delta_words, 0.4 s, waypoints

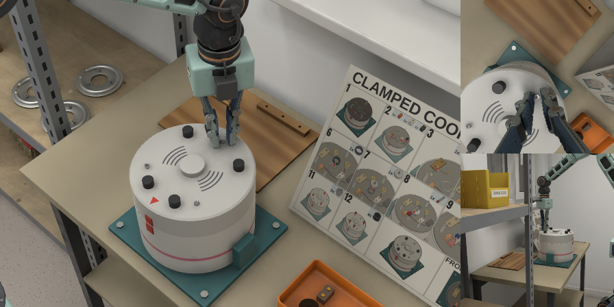R -28 834 770, 0 100 0, 97 0 22, 15. Base. Camera 1754, -1 75 66, 100 2 0

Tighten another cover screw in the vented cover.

R left 1 down 1 ccw 51 B500500500
